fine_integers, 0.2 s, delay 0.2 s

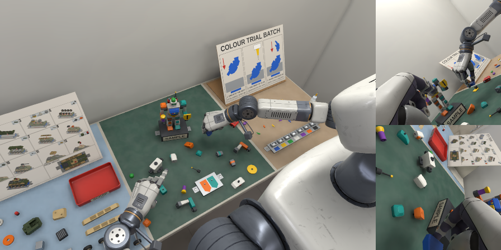R 542 -97 82, 35 2 -94, 21 97 11, 12, tips 12 24 124, 16 56 125, 7 45 63, -10 43 56, -22 42 51. L 381 205 150, 41 -57 -71, -41 58 -71, 72, tips 15 12 123, 15 -106 124, 6 -44 74, -10 -40 66, -21 -39 60. Base. Camera 40 340 960, 51 -34 -79, -50 -87 5
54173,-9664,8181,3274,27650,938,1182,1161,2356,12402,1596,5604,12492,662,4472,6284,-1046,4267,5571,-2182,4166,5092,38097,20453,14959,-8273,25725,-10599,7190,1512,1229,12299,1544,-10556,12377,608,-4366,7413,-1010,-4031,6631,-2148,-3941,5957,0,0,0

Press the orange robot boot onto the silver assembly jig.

53686,-11028,7717,-1112,27992,1680,0,1508,3955,12002,1852,4206,11942,657,4468,6315,-1070,4275,5548,-2095,4084,5184,38098,20460,14949,-8273,25728,-10596,7185,1501,1202,12307,1535,-10568,12394,607,-4365,7403,-1016,-4023,6666,-2107,-3921,6016,-8,5,0
